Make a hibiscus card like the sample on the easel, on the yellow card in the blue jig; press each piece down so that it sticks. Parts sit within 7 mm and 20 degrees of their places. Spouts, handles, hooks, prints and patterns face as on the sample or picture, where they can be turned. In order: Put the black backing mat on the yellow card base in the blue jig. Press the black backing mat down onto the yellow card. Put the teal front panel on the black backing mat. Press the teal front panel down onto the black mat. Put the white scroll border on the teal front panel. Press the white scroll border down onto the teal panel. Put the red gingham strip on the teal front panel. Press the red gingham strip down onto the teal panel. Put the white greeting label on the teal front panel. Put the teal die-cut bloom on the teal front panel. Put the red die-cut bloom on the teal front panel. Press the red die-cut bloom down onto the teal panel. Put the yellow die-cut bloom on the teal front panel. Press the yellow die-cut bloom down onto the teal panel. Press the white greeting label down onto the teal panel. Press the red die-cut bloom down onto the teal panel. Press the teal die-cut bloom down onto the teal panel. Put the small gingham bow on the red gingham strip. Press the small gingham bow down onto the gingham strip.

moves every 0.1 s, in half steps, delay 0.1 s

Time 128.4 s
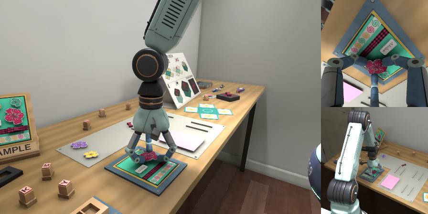C518 R494575368499600500406499535038t500474632i524514632m476514632e540440358

hold
hold
hold
Ri500500499
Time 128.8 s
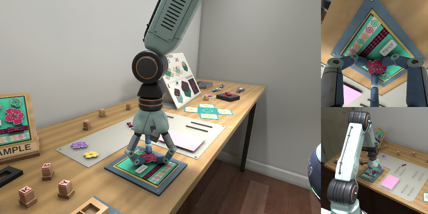C518 R494576368499600500406499535038t500474632i523513632m476514632e540440358

Rt500499500i501501500m499501500
Rt500496500i503502500m497502500
Rt500495500i504502500m496503501
Ri504502501m497502501
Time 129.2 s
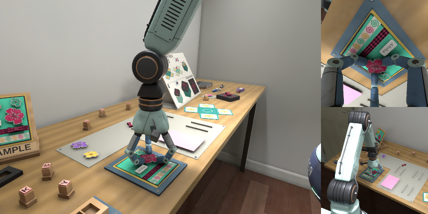C518 R494576368499600500406499535041t500472632i525514632m475515632e540440358

Rm499501500
hold
Ri501501500
Ri501501500
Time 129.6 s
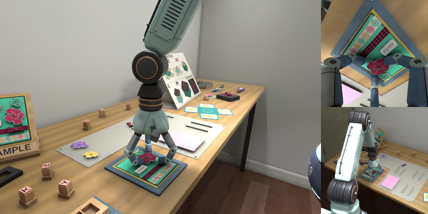C518 R494576368499600500406499535047t500469632i528516633m473516632e540440358

hold
R500494500
R500486500
R502484499
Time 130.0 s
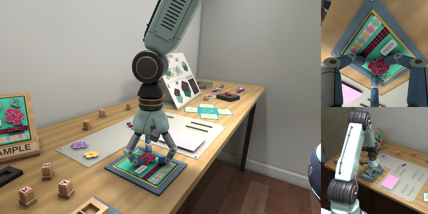C518 R494575368499600500406499535047t500469632i528516633m473516632e541439358

R500486500i499500500
hold
R500498500i499499500
hold
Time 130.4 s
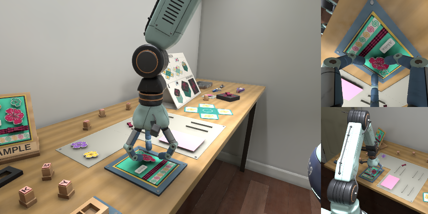C518 R494573368499600500406499535047t500469632i528516633m473516632e542438358

hold
hold
R501504502
R503508501
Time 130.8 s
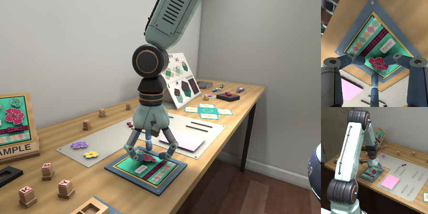C518 R494573368499600500406499535047t500469632i527516633m473516632e542438358

R503510501
R503510501
R503508501
hold
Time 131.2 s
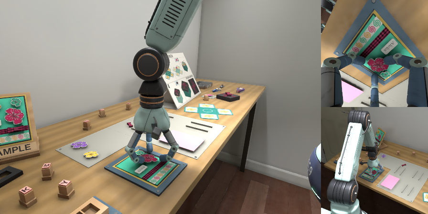C518 R495575368499600500406499535047t500469632i527516633m473516632e541439358

R501502502
hold
hold
hold
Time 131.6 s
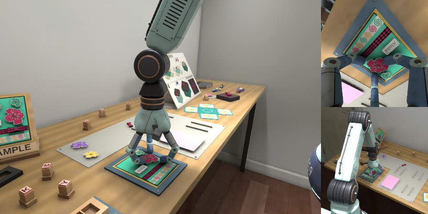C518 R495575368499600500406499535047t500469632i527516633m473516632e541439359

R497500499
R495500498
R494500496
hold
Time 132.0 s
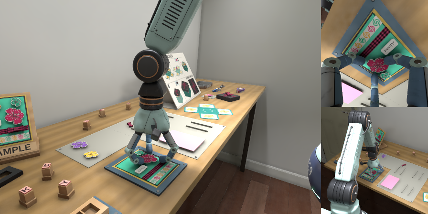C518 R494575368499600500406499535047t500469632i527516633m473516632e541439358

R497502499
hold
R500500500
hold
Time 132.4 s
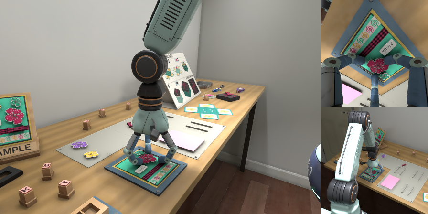C518 R494576368499600500406499535047t500469632i527516633m473516632e540440358

hold
hold
R504496498510500487500
R506492499518500477500
